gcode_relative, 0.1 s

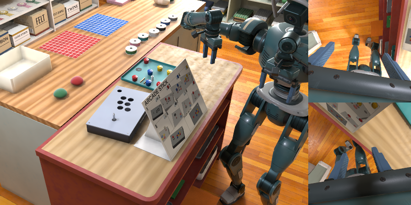R 294 -263 289, 0 1 -100, -25 -97 -1, 55. L 389 149 361, 0 0 -100, 0 -100 0, 110. Base. Camera 1454 654 1114, -53 -59 -60, -76 65 2

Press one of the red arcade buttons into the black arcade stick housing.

T1 G91 G1 X-4.0 Y-23.6 Z-6.5 A0.1 B0.2 C-2.8 S29.5
